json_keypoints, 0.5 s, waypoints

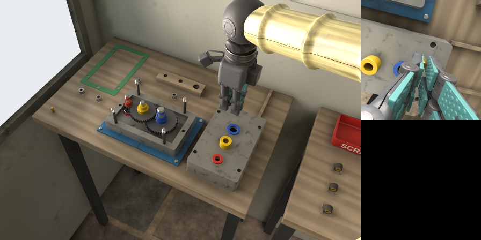R 674 -310 104, -1 -1 -100, 95 -32 0, 6. Camera 116 -295 707, 62 12 -77, 20 -98 0
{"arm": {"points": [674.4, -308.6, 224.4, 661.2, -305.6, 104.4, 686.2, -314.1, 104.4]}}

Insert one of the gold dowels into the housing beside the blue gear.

{"arm": {"points": [623.5, -224.5, 216.4, 612.7, -222.3, 96.5, 632.2, -227.8, 96.4]}}
